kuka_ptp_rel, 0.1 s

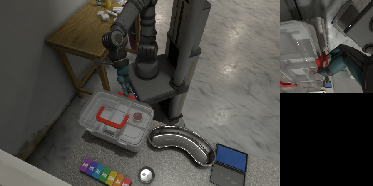R joints -60 -24 -20 124 27 58 134, 271 291 109, 11 96 -27, -23 -24 -94, 21, tips 12 12 105, 12 55 106, 5 37 55. Torso joints 426. Camera 381 700 699, -22 -55 -80, -92 38 -1

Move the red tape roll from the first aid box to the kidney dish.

GRIP(6.2)
SET_thumb({thumb_x 0.2, thumb_y 0.9, thumb_z 0.3})
SET_middle({middle_x 0.0, middle_y 1.0, middle_z -1.1})
